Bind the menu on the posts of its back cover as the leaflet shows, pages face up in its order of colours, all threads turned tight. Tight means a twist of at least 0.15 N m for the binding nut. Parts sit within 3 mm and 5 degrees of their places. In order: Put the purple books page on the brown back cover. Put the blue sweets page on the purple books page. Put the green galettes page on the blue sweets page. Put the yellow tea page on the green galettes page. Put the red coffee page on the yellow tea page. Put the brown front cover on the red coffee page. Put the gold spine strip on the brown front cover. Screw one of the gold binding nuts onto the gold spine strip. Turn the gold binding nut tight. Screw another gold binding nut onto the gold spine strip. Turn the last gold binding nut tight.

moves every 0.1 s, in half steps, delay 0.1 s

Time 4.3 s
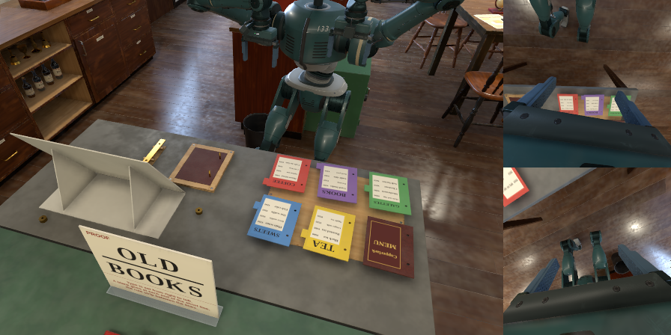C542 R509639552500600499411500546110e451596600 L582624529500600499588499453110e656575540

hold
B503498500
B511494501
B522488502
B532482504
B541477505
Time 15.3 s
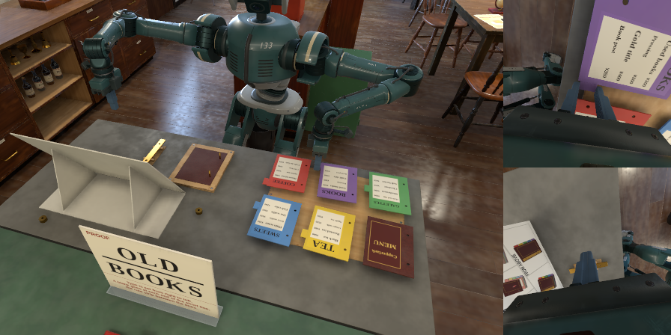C542 R379662510500600500529500596000e380615585 L559699475499600499477499403029e627631503

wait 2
L497478500
L487460502
L458464507500502500500
L425478512
L404488517500502500500
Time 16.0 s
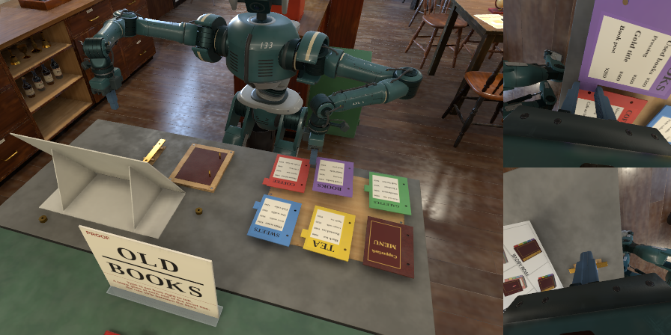C542 R380662510500600500529500596000e380615585 L552692476499600499476499403029e626632500

L393494520e412522403
L392496521500502500500
L390496520
L392496519499502501500
L392496521499504501500
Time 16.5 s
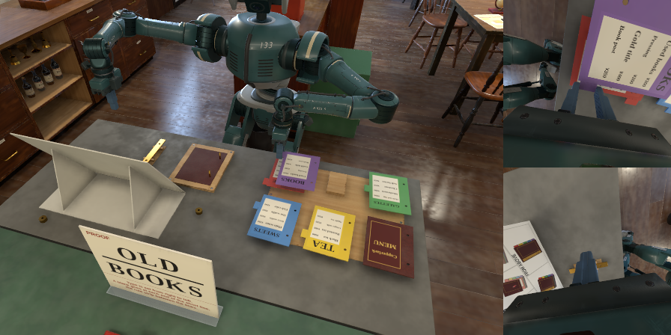C542 R379662510500600500529500596000e380615585 L523690481500600499475499403029e601638475

L390496523
L392496521
L393496520499502501500
L393496520499504501500e384498489
L392498521e387494497
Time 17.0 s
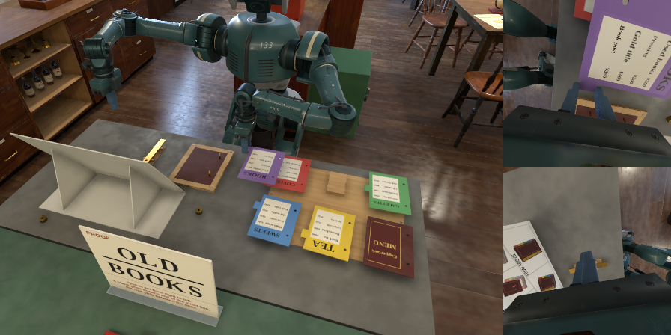C542 R380662510500600500529500596000e380615585 L493689487500600499473499404029e567642464

L390500523
L393500526
L395502524499502501500
L395504527
L397506527
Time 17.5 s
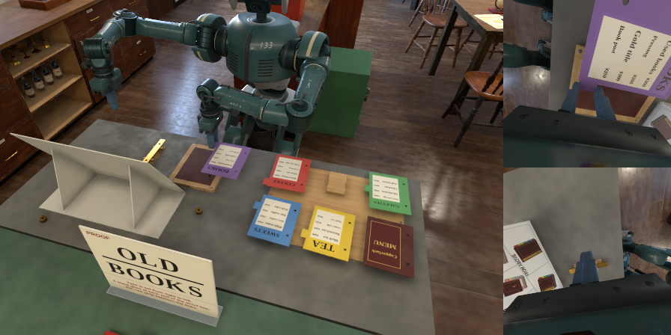C542 R380662510500600500529500596000e380615585 L463689494500600499471499404029e536642467

L413506525
L435504519
L461502510
L484502502
L496500499
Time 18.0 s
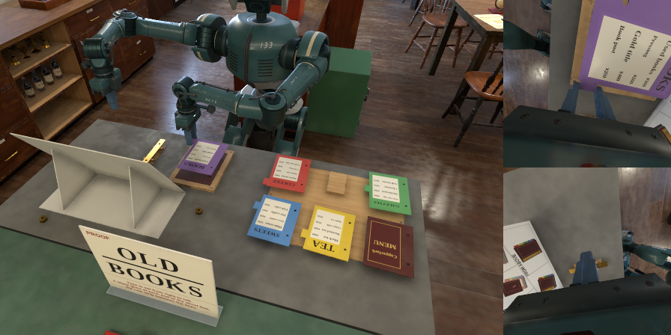C542 R379662510500600500529500596000e380615585 L445690499500600499471499404029e517642477

hold
L500500500
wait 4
L503500500
hold
hold
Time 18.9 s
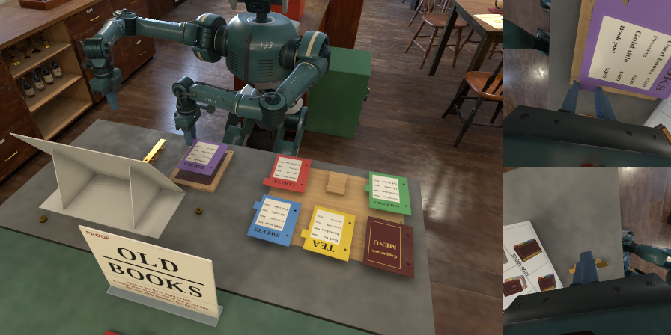C542 R379662510500600500529500596000e380615585 L445690499499600499471499404029e516642477

hold
L491502497
L486504495501498499500
L487504496
L493504499
L499506499
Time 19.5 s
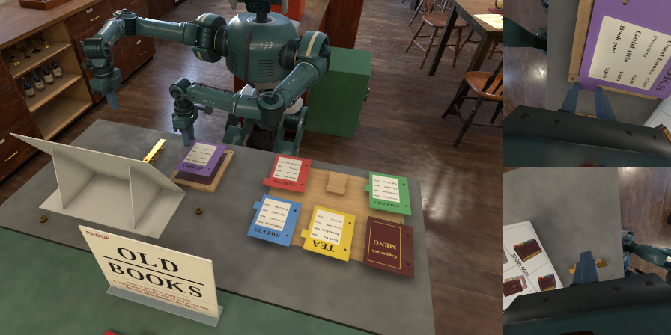C542 R379662510500600500529500596000e380615585 L443691498500600500472500404029e515642478

L500508500
L500508500
L500508500
hold
hold
